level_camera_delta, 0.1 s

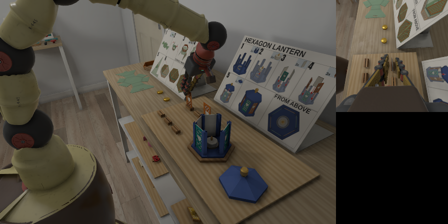R 54 387 811, -24 83 51, 90 0 44, 20. Camera 496, -4 52 85, 100 8 0

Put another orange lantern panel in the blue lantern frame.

R500500500500500500480
